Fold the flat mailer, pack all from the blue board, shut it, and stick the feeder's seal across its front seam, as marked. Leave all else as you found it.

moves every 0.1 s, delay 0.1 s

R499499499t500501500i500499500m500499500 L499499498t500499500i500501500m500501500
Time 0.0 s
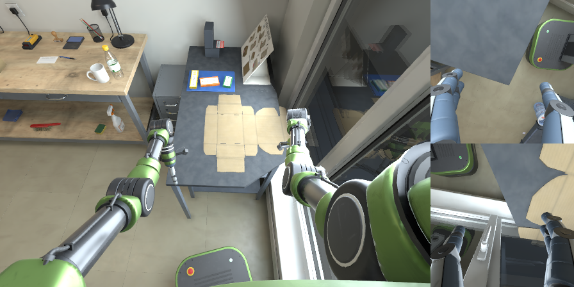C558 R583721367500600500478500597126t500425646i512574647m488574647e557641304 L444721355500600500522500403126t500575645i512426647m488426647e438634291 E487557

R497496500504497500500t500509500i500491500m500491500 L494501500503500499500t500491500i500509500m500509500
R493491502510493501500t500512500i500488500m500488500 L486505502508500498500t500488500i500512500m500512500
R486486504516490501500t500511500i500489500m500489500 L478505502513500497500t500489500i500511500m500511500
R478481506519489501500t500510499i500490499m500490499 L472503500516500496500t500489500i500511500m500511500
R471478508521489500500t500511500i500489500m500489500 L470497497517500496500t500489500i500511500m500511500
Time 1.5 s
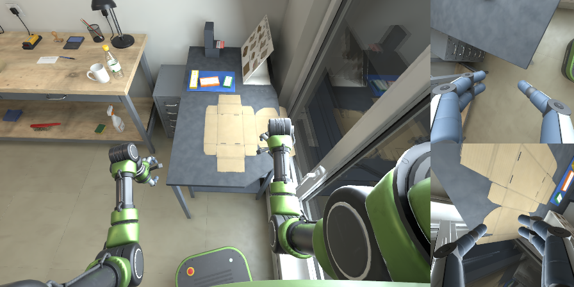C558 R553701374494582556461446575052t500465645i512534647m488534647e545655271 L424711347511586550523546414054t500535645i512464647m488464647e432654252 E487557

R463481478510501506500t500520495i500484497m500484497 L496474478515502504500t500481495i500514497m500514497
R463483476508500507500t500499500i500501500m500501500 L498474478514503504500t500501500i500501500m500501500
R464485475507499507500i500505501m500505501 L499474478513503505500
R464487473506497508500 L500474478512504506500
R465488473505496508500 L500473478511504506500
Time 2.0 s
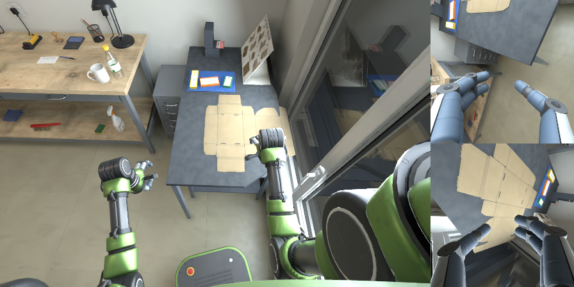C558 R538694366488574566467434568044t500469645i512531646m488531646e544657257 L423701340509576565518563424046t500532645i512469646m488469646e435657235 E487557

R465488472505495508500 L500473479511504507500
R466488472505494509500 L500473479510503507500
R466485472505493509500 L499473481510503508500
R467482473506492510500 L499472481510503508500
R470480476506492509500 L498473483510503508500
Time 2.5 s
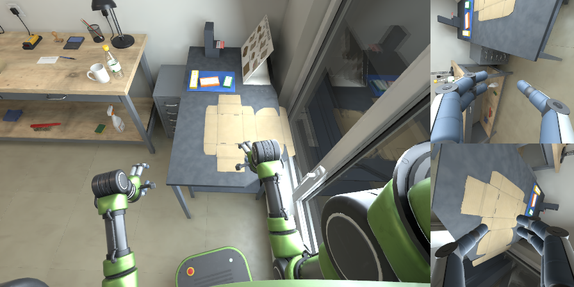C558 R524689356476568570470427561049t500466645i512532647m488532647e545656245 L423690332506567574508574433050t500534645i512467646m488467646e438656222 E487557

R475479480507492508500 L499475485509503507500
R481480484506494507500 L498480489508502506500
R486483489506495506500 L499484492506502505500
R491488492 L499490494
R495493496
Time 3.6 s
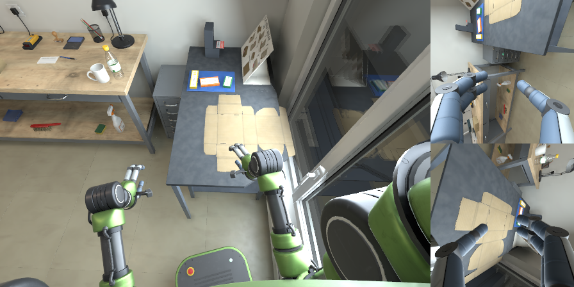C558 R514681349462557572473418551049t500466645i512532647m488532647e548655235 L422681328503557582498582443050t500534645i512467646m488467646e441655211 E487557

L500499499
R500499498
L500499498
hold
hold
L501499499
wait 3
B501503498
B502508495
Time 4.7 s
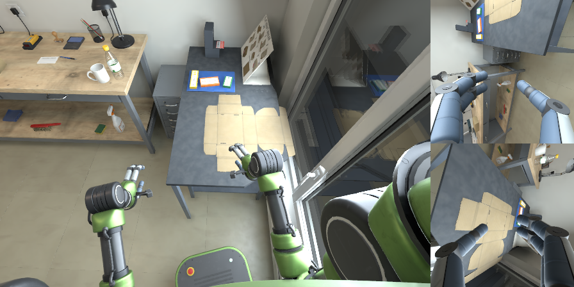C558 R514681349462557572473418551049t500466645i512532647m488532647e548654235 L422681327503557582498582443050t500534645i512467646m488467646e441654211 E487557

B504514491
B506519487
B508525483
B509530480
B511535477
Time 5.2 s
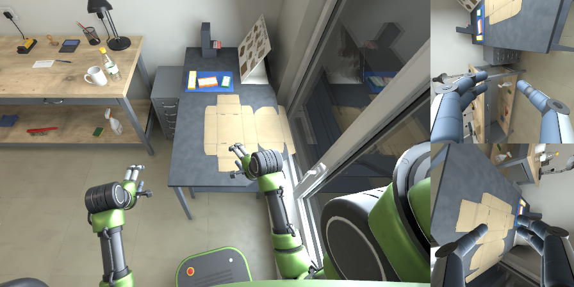C558 R514681349462557572473418551049t500466645i512532647m488532647e547654235 L421680327503557582498582443050t500534645i512467646m488467646e440654211 E487557

B512539474
B514544470
B515548467
B517553465
B518556463
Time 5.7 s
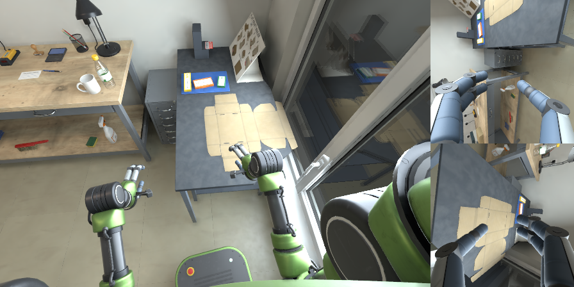C558 R514681349462557572473418551049t500466645i512532647m488532647e547654235 L421681328503557582498582443050t500534645i512467646m488467646e440654211 E487557

B519560460
B520562457
B522565456
B523567454
B523570453
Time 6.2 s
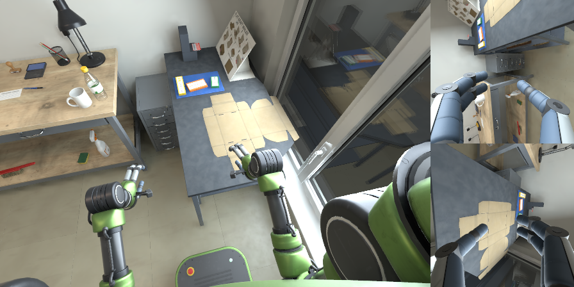C557 R514681349462557572473418551049t500466645i512532647m488532647e548655236 L422681328503557582498582443050t500534645i512467646m488467646e441655211 E487557

B523571452
B524572452
B524572451
B524573450
B524573450
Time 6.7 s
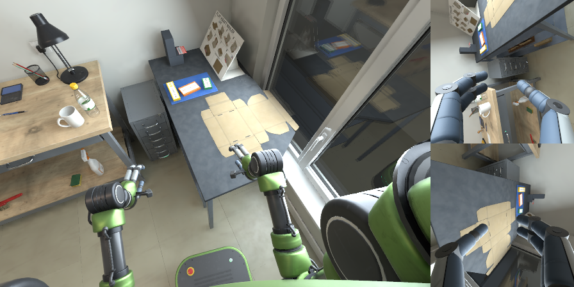C557 R514681349462557572473418550049t500466645i512532647m488532647e548655236 L422681328503557582498582443050t500534645i512467646m488467646e441655211 E487557

B525573451
B524571452
B523570453
B522568454
B522566455
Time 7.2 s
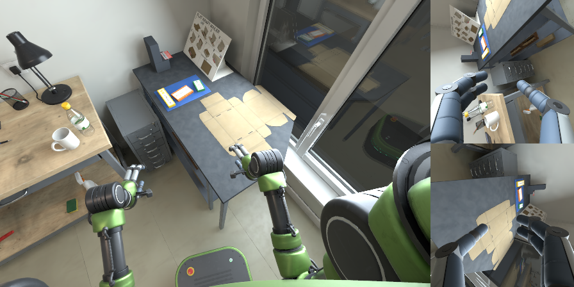C558 R515681349462557572473418551049t500466645i512532647m488532647e548654235 L422681328503557582498582443050t500534645i512467646m488467646e442654211 E487557

B521563457
B520561459
B519558461
B517554463
B516550466
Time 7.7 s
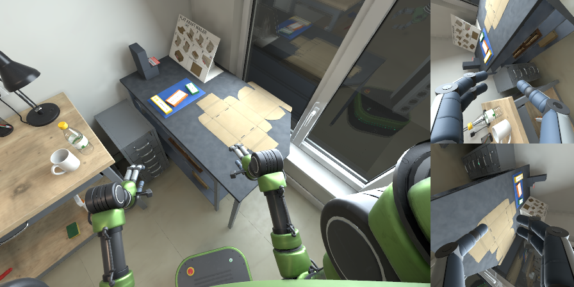C558 R515681349462557572473418551049t500466645i512532647m488532647e548654235 L422681328503557582498582443050t500534645i512467646m488467646e442654211 E487557

B514546470
B513541473
B511536475
B510531478
B508527482
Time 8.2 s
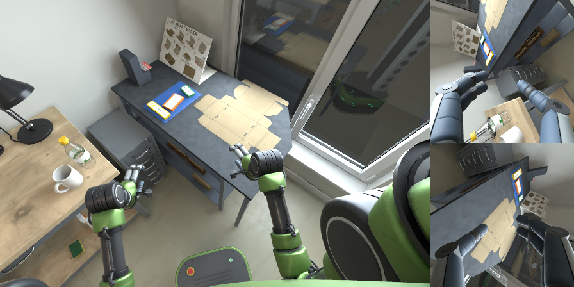C558 R515681349462557572473418551049t500466645i512532647m488532647e549654235 L422681327503557582498582443050t500534645i512467646m488467646e442654211 E487557

B506522486
B505516490
B503510493
B502505496
B503504495
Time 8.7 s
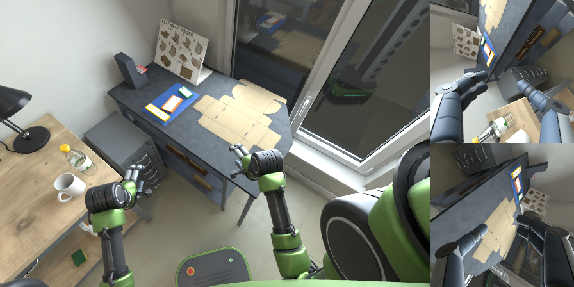C558 R515681349462557572473418551049t500466645i512532647m488532647e549654235 L422681327503557582498582443050t500534645i512467646m488467646e442654211 E487557

B509509488
B516517476
B525525464
B532532454
B538538446
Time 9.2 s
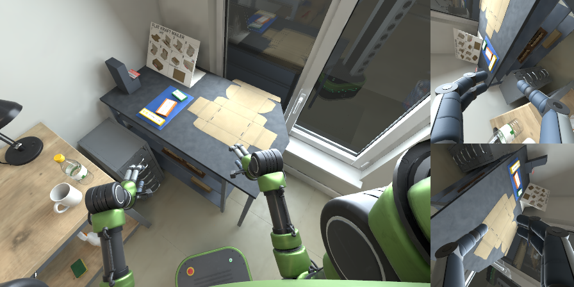C557 R513681349461557573473418550049t500466645i512532647m488532647e545655237 L421680328503557582498582443050t500534645i512467646m488467646e439654212 E487557

B543542438
B547545433
B550547429
L501500501 B551548428
B551548428
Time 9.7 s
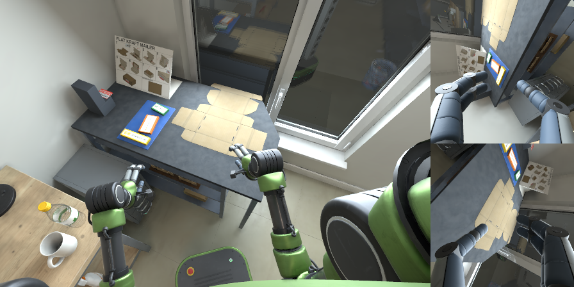C557 R514681349462557573473418550049t500466645i512532647m488532647e548655236 L422681328503557582498582443050t500534645i512467646m488467646e441655211 E487557

B549546430
R501500500 B546544434
B542540440
B537536447
B531530456
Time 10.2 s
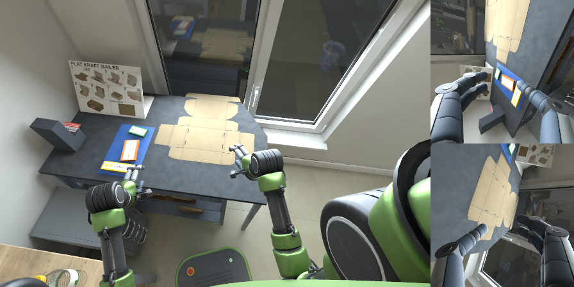C558 R515681349462558572473418551049t500466645i512532647m488532647e549654235 L422681327503557582498582443050t500534645i512467646m488467646e442654210 E487557

B523523466
B515515477
B507508488
hold
hold
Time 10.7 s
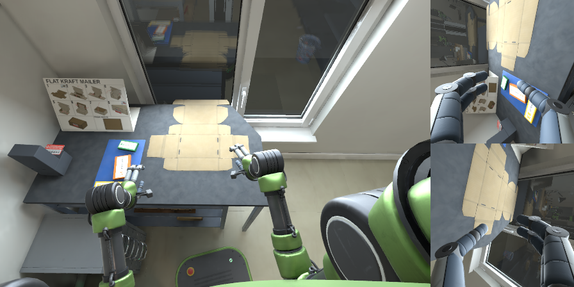C558 R515681348462558572473418551049t500466645i512532647m488532647e549654233 L423681327503558582498582443050t500534645i512467646m488467646e443654209 E487557

B501501499
B502503497
B504504495
B504504495
B505504494
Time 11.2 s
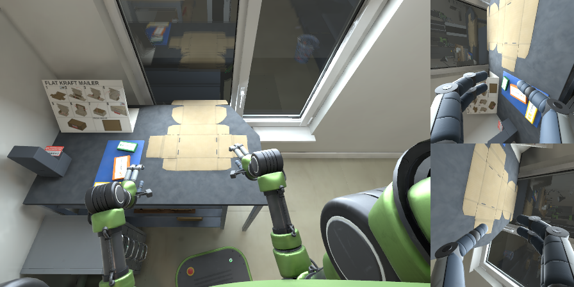C558 R514681349462557572473418551049t500466645i512532647m488532647e547654236 L421681328503557582498582443050t500534645i512467646m488467646e440655211 E487557

B504505493
B505505492
B505506492
B506506491
B506507491
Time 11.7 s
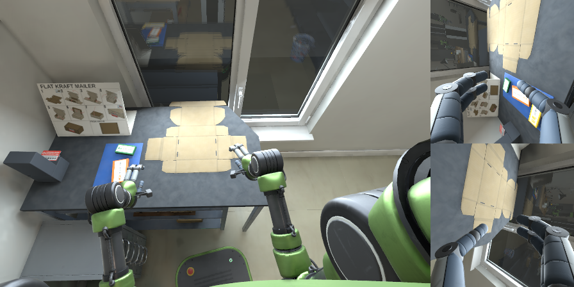C558 R514681349462557572473418551049t500466645i512532647m488532647e548654235 L422681328503557582498582443050t500534645i512467646m488467646e441654211 E487557

B507507490
B507508490
B508508489
B508508489
B508508488
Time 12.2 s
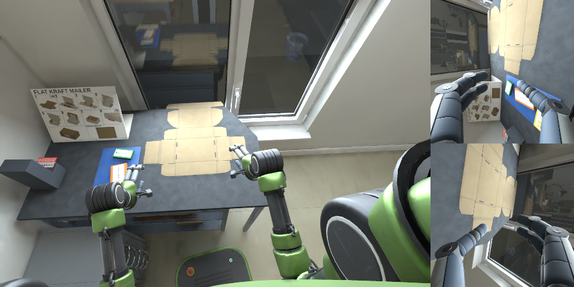C558 R514681349462557572473418551049t500466645i512532647m488532647e548654235 L422681327503557582498582443050t500534645i512467646m488467646e441654211 E487557

B507508488
B507508488
B508508489
B508508489
B508508489
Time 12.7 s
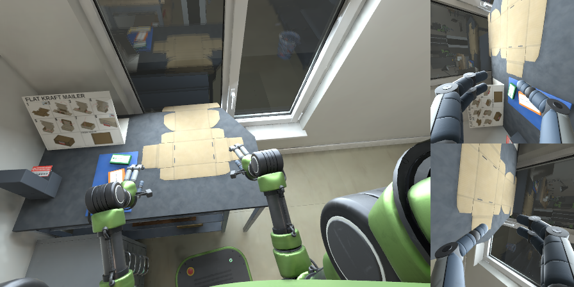C558 R514681349462557572473418551049t500466645i512532647m488532647e548654235 L422681327503557582498582443050t500534645i512467646m488467646e441654211 E487557

B507508489
B507507489
B506507490
B506506491
B506506492
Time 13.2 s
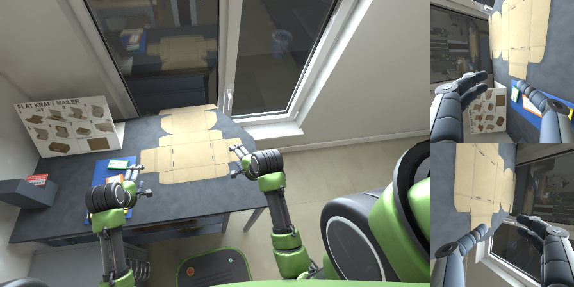C558 R515681349462557572473418551049t500466645i512532647m488532647e548654235 L422681327503557582498582443050t500534645i512467646m488467646e441654210 E487557

B506506492
B505505492
B504504493
B503504495
B503504496
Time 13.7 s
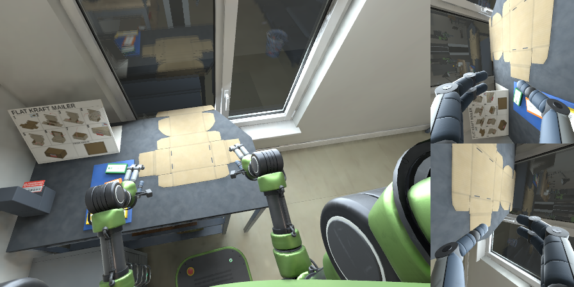C558 R515681349462557572473418551049t500466645i512532647m488532647e548654235 L422681327503557582498582443050t500534645i512467646m488467646e442654210 E487557

B502503496
B502502497
hold
hold
hold
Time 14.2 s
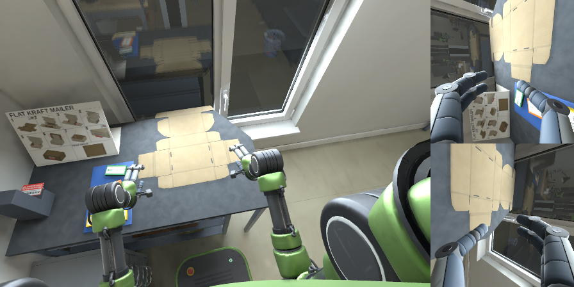C558 R515681349462557572473418551049t500466645i512532647m488532647e548654235 L422681327503557582498582443050t500534645i512467646m488467646e441654211 E487557

hold
hold
hold
hold
hold
hold
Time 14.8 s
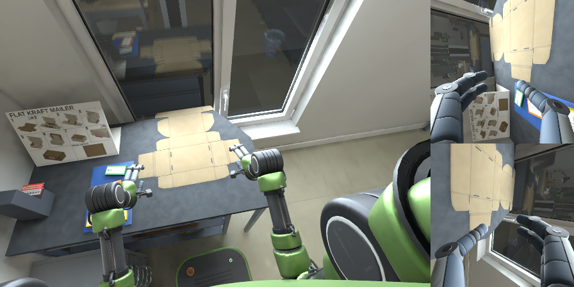C558 R514681349462557572473418551049t500466645i512532647m488532647e548654235 L422681327503557582498582443050t500534645i512467646m488467646e441654211 E487557

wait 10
R500500499 L500500499
R500503499e500504500 L500503499e500504500
R500510499e500510500 L500510499e500510500
R500518499e500519500 L500518499e500519500
R500526499e500525500 L500526499e500525500
R500533499e500528499 L500533499e500528499
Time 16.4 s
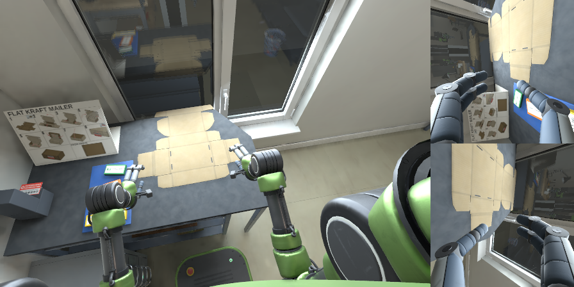C558 R514681349462557572473418551049t500466645i512532647m488532647e548654235 L422681327503557582498582443050t500534645i512467646m488467646e441654211 E487557

R500535499e500529499 L500535499e500529499
R501533499e500529499 L501533499e500529499
R501530499e500529500 L501531499e500529500
R501529499e500529500 L501529499e500529500
R500529499e500529500 L500529499e500529500
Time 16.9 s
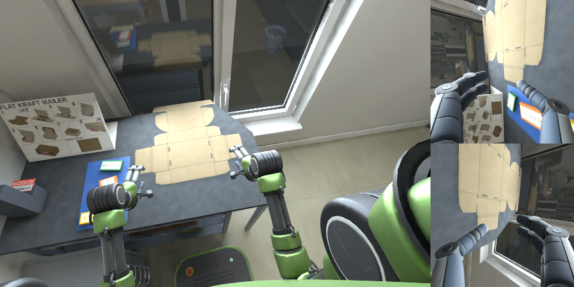C558 R515683349462557572473418551049t500466645i512532647m488532647e548653235 L422683327503557582498582443050t500534645i512467646m488467646e441653210 E487557

R500529499e500529500 L500528499e500529500
R500528499e500529500 L500528499e500529500
R500528499e500529500 L500528499e500529500
R500527499e500529501 L500527499e500529501
R500527499e500529501 L500527499e500529501
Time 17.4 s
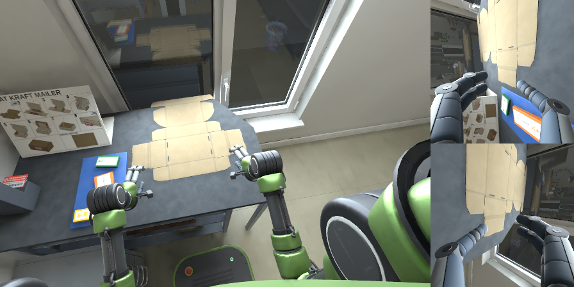C558 R514683349462557572473418551049t500466645i512532647m488532647e548653235 L422683327503557582498582443050t500534645i512467646m488467646e441653210 E487557

R500526500e500529501 L500526499e500529501
R500523500e500529502 L500523500e500529501
R500517500e500525502 L500518500e499525502
R500510499
hold
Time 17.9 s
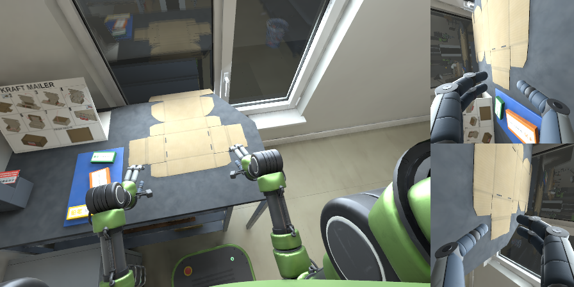C558 R514681349462557572473418551049t500466645i512532647m488532647e548654235 L422681327503557582498582443050t500534645i512467646m488467646e441654210 E487557

hold
hold
hold
E511502
E531506
E551510
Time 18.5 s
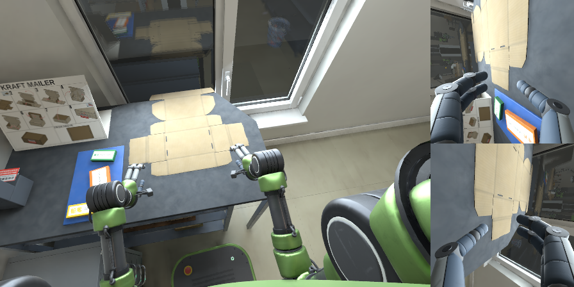C558 R517681348463557573474418551049t500466645i512532647m488532647e548654234 L423681329504557582497582443050t500534645i512467646m488467646e441654212 E488558

E555511
E540508
hold
hold
hold
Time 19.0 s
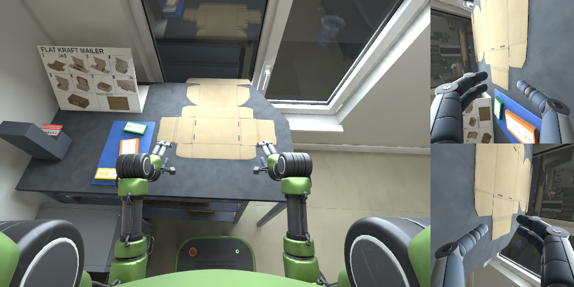C560 R540680342479557579485418555049t500466645i512532647m488532647e547654223 L445680342521557579485582445050t500534645i512467646m488467646e438654224 E500560

hold
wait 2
R497501509497491497500 L502499505498510503500
R493503518494481495500 L504499512495520506500
R494504523493472493500 L504502519493529508500
R496506522493468494500 L502505525493534508500
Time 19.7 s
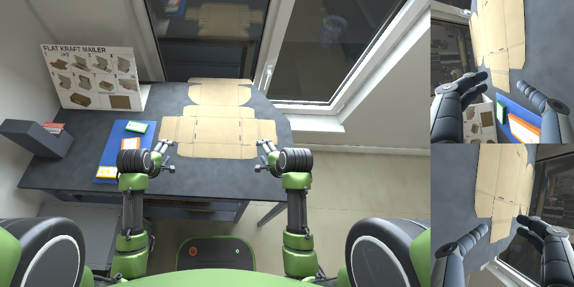C560 R540681345473560575477420556049t500466645i512532647m488532647e547654228 L447680344528560575476580445050t500534645i512467646m488467646e438654228 E500560

R500506519494466496500 L501508526493535506500
R501506516495466498500 L500509525493536504500
R501507514495466499500 L502510522494536501500
R500509513495466499500 L504510520495537500500
R500511513495465499500 L506511518496537499500
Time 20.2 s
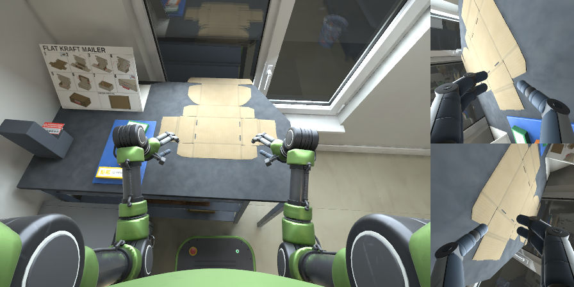C560 R539684351447567552450426545049t500466645i512532647m488532647e548656245 L448684353554568549447573456050t500534645i512467646m488467646e437656248 E500560

R500513512496465499500 L507510516497537499500
R502513512497465499500 L507510514498537500500
R503513511498466500500 L506510513500536500500
R504514510500468500500 L504513512501533501500
R505516508501472500500 L502517510501529501500
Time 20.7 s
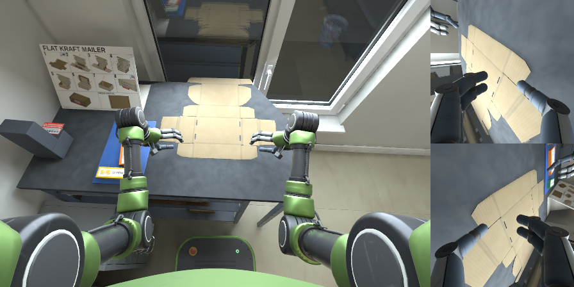C560 R539689355431569520434428522049t500466645i512532647m488532647e551654262 L451688358571569516433572484050t500534645i512467646m488467646e435653266 E500560

R505518505502479500500 L501520507501523501500
R504518503502485500500 L500520504500517500500
R502513501 L499515502
R501508499
hold
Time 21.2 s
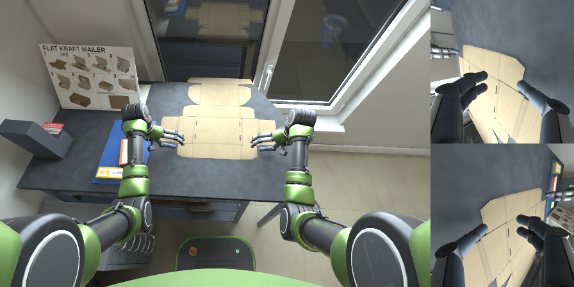C560 R540695356428569504431428504049t500466645i512532647m488532647e553652270 L451695360572569497431572502050t500534645i512467646m488467646e434650275 E500560

hold
hold
hold
R499507499 L501508499
R498514499 L501515498
R497515499 L503515498
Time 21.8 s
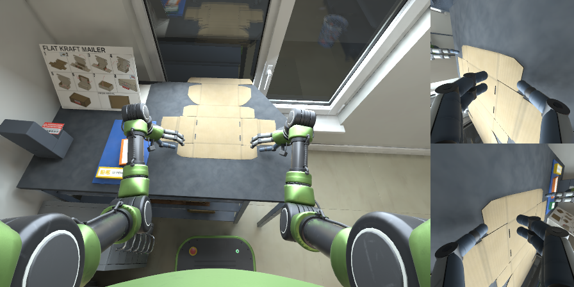C560 R540696356428569504431428503049t500466645i512532647m488532647e553652270 L451696360572569497431572503050t500534645i512467646m488467646e434650276 E500560

R495510499 L505510498
R492505499 L508504498
R489503498t500497501 L512503497
R494502492500499500500 L515502492500500500500
R501502486t500495501 L516502485t500504501
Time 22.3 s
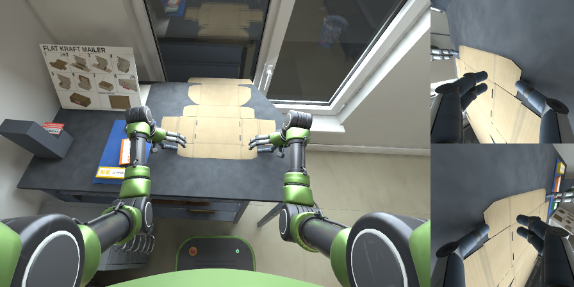C560 R538700357428569504431428503046t500469645i512532647m488532647e552652270 L453699360572569497431572503047t500531645i512467646m488467646e434650276 E500560

R507503479 L519503479t500503501
R510503475t500496501 L521504474t500503502
R512503473t500495502 L522504473
R511503474499500502500 L521503473
R508500481499500505500 L516501480499500495500
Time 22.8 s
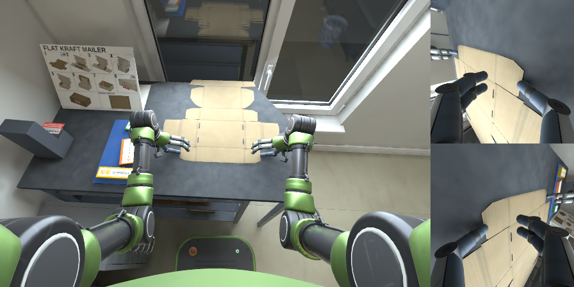C560 R542699351429570504430429502048t500467645i512532647m488532647e552653265 L458699355571571498429571504050t500534645i512467646m488467646e436652269 E500560

R504497487499500508500t500495501 L511498486499500491500t500502502
R501494493499500511500t500495501 L506495493498500488500
R500492496500500513500 L504493496498501486500
R500491497500500515500t500499501 L502491497499501484500t500499501
R500489498500500515500t500502501 L502489498499500484500t500497500
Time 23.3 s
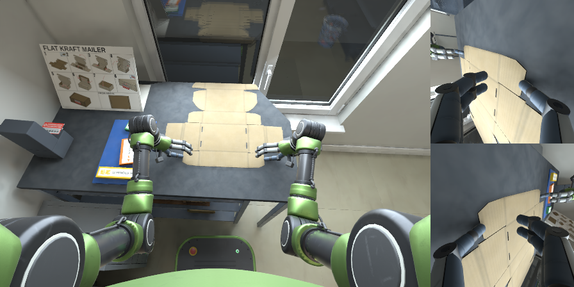C560 R545697346424564504436423503054t500461646i512532647m488532647e553654261 L461697350576565497435576503054t500538647i512467646m488467646e436653265 E500560

R498488498500500512500t500505500 L503487498499500487500t500494499
R495486499t500508499 L505486498t500491499
R491484499t500511499 L509484498500500496500t500488499
R487482499500499502500t500513499 L512482498t500487499
R483481499500499501500t500515499 L517481498500500499500t500486498
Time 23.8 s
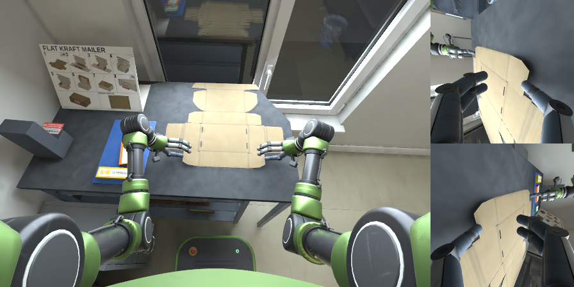C560 R545693346417555504445417503059t500456646i512532647m488532647e554654262 L460693349583555496445583502058t500542646i512467646m488467646e435653265 E500560

R479481499t500516499 L520481498t500485498
R475483500t500516499 L524483498t500487499
R472486500t500512499 L527486498t500493500
R471489500t500503501 L527488498t500500501
R471490500t500496502 L527489498t500505502
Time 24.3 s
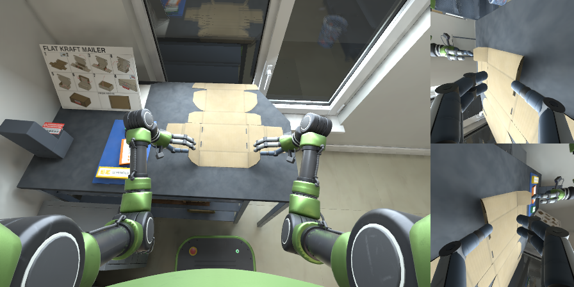C560 R539685347417556504444417503038t500477643i512532647m488532647e553654263 L466685350583556497444583502038t500523643i512467646m488467646e436653266 E500560

R472492500t500492502 L527492498t500509502
R472495500t500490502 L528495498t500511502
R472499500t500488502 L528499498t500512502
R472502500t500487502 L528503498t500513502
R472507500t500486502 L527507498t500514502
